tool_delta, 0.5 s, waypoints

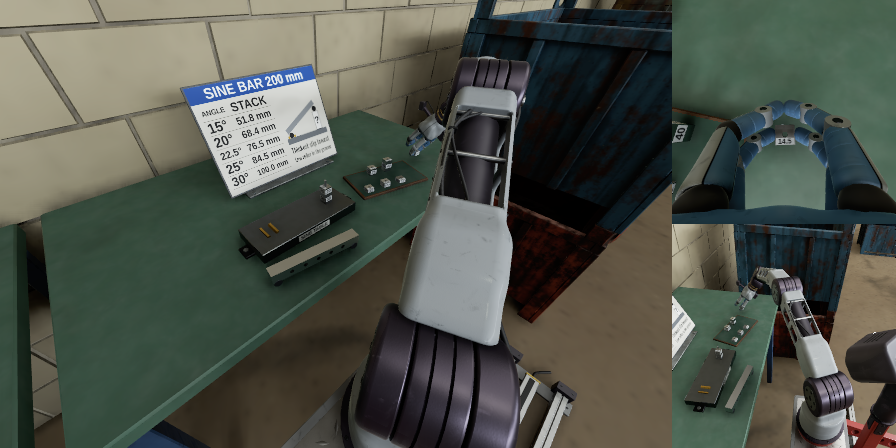R 281 432 910, -36 83 43, 76 0 65, 0, tips 18 -6 145, 18 7 146, -18 19 146, -18 -17 146. Camera 480, 0 67 75, 100 0 0

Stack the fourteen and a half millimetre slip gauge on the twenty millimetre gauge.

R521394459500500499500t500501499i500498499m500495499r500505498
